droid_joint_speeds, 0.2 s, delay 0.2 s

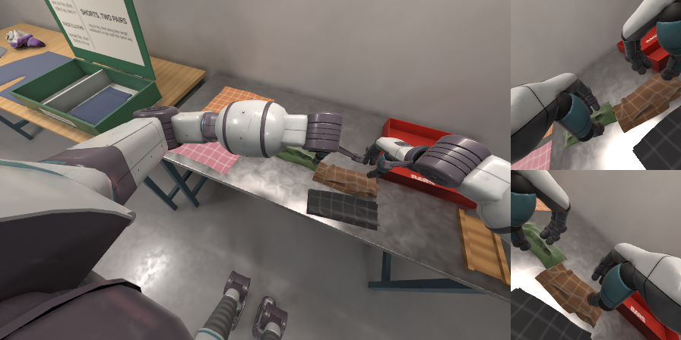R joints 82 62 -80 125 39 -60 57, 627 -191 154, 5 1 -100, 96 27 6, 30, tips 21 33 153, 30 83 154, 6 84 155. L joints 74 32 -73 122 24 -93 74, 609 -18 153, 5 0 -100, -100 5 -5, 30, tips 21 -33 153, 30 -83 155, 6 -84 155. Torso joints 512. Base. Head 24 57. Camera 154 26 670, 49 22 -84, 41 -91 0

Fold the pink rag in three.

[0.00, -0.01, 0.00, -0.01, 0.00, 0.00, 0.00, 0.74, 0.000, 0.000, 0.000, 0.000, 0.000, 0.000, 0.000, 0.000, 0.000, 0.00, 0.00, 0.00, -0.01, 0.00, 0.01, 0.00, 0.74, 0.000, 0.000, 0.000, 0.000, 0.000, 0.000, 0.000, 0.000, 0.000, 0.000, 0.125, 0.045, 0.53, 0.00, 0.00]
